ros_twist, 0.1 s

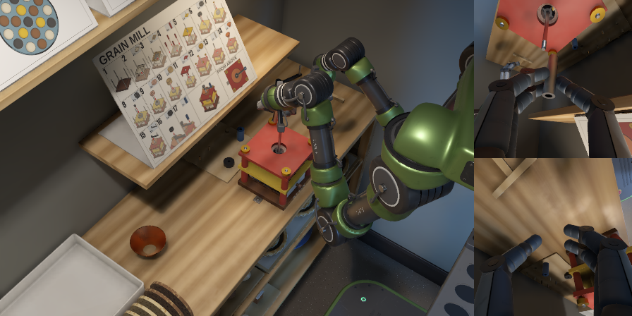R 534 -263 140, 8 15 -98, -87 49 0, 29, tips 0 -24 145, 12 23 146, -12 23 146. L 519 -2 308, 31 -44 -84, 83 56 1, 6, tips 0 11 145, 12 -13 146, -12 -11 146. Base. Camera -57 991 1427, 38 -53 -76, -81 -59 1

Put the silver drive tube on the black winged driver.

right_twist: {linear: {x: 0.000, y: 0.000, z: 0.000}, angular: {x: 0.00, y: 0.00, z: 0.00}}
right_gripper: {position: 0.029}
right_thumb: {thumb_x: 0.000, thumb_y: 0.000, thumb_z: 0.000}
right_index: {index_x: 0.000, index_y: 0.000, index_z: 0.000}
right_middle: {middle_x: 0.000, middle_y: 0.000, middle_z: 0.000}
left_twist: {linear: {x: -0.007, y: -0.003, z: -0.003}, angular: {x: 0.00, y: -0.01, z: -0.05}}
left_gripper: {position: 0.000}
left_thumb: {thumb_x: 0.000, thumb_y: 0.000, thumb_z: 0.000}
left_index: {index_x: 0.000, index_y: 0.000, index_z: 0.000}
left_middle: {middle_x: 0.000, middle_y: 0.000, middle_z: 0.000}
cmd_vel: {linear: {x: 0.000, y: 0.000}, angular: {z: 0.00}}
